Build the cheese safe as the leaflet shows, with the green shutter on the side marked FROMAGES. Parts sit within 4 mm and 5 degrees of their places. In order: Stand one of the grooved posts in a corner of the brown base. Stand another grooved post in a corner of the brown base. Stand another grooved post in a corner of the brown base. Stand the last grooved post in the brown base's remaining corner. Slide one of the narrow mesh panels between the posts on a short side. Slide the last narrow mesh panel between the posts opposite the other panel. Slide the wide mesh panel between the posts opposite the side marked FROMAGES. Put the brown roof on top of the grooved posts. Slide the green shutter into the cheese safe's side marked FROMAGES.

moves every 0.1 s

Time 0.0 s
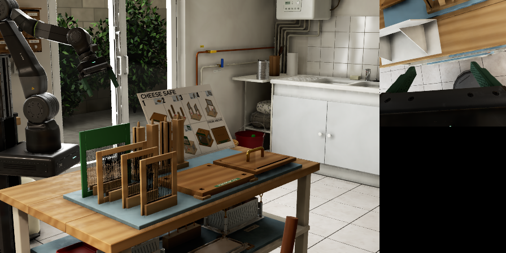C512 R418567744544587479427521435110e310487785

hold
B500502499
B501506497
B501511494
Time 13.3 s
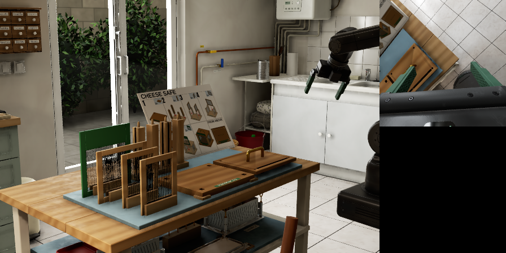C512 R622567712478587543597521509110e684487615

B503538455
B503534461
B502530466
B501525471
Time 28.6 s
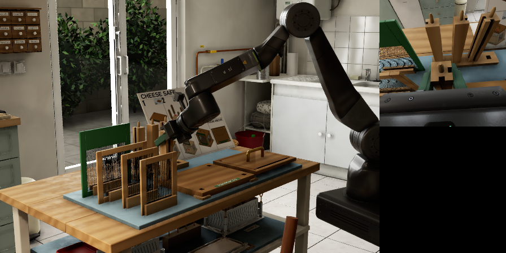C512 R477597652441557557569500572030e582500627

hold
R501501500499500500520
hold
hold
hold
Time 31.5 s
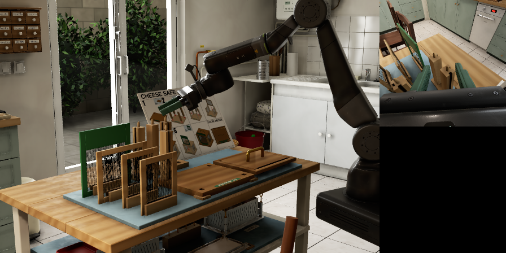C512 R476575677412545482478496597050e596493649

R507501525502482496500
R509504523502482496500
R510507521501482496500
R512511519501482495500
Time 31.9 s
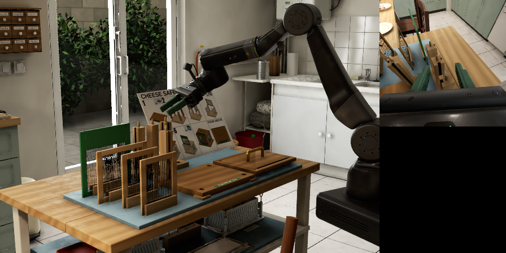C512 R480578687423551461452496588050e591499659

R513515517501482495500
R513518515501482495500
R513518512501484496500
R510515509500488497500
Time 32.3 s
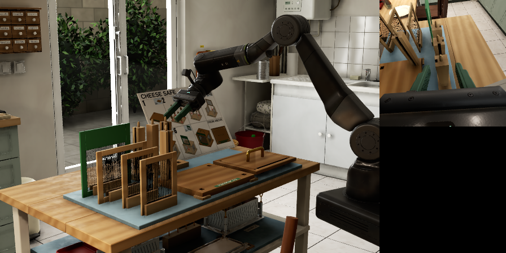C512 R485586693439556444432499573050e584507669

R507509505500492498500
R504504502500496499500
hold
hold
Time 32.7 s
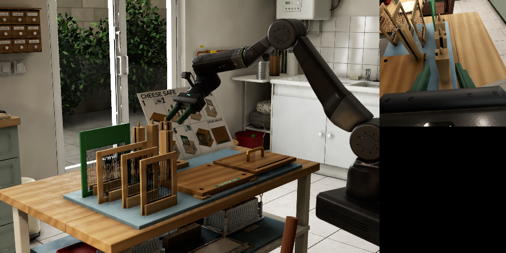C512 R486588694443557441428500570050e582510672

R495505492
R488512485
R483516481
R484516482
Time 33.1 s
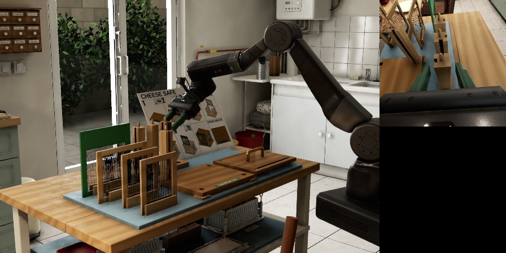C512 R480593688443557441428500570050e578512671

R486514484
R489511487
R494506492
R499502497
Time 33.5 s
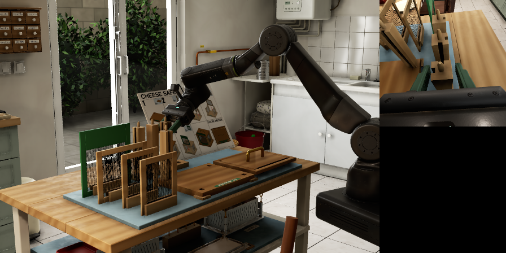C512 R475598683443557441428500570050e574515669

hold
R501498499500500500460
R501498499500500500460
R501499500500500500460
R502499500
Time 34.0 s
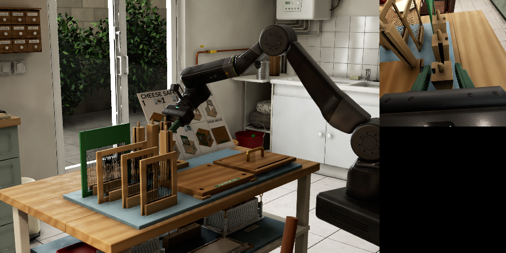C512 R475597683443557441428500570048e574515669

R502499500500500500463
hold
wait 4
R501487499
R503476499
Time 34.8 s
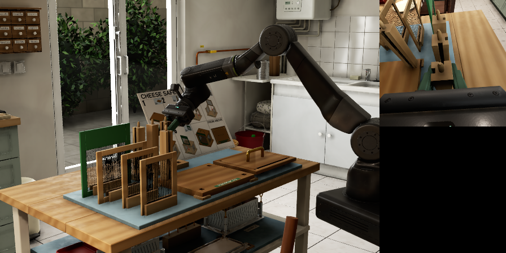C512 R475596683443557441428500570030e575515669

R510474499
R519481499500499499500
R532485499
R543487498
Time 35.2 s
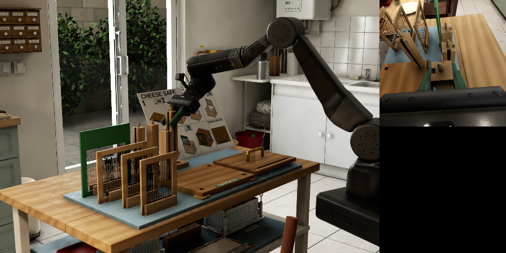C512 R483587683444558441428501569030e581508667

R550490498
R550492497
R549495497
R546498497500500501500
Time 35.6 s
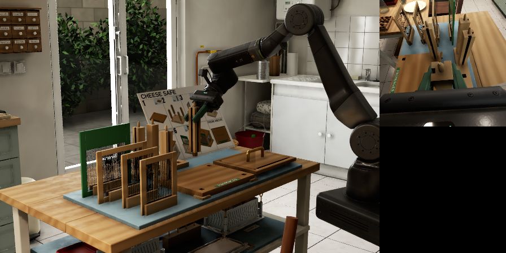C512 R504584682443558441428501570030e595498663

R535503498
R523508498
R511512499
R504511499
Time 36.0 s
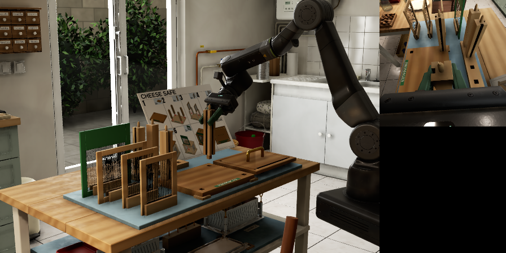C512 R514587681443557441428500570030e600495663

R501507500
hold
hold
hold
R501503499
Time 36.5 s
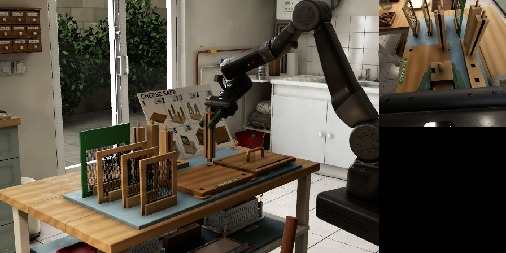C512 R514589681443557441428500570030e599496664

R501508498
R501512499
R501512499
R501512499
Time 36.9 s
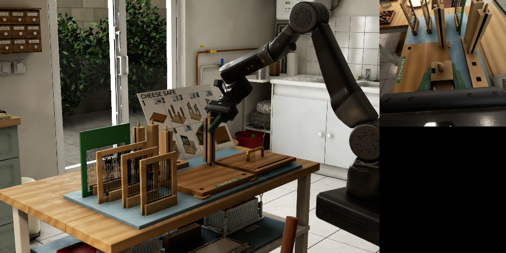C512 R514594681443557441428500570030e597498665

R501510499
R501506499
hold
hold
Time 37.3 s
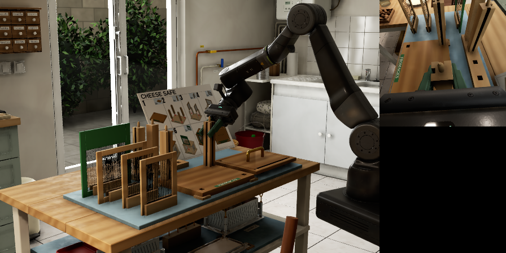C512 R514597681443557441428500570030e596499666

R501500500500500500520
hold
hold
hold
hold
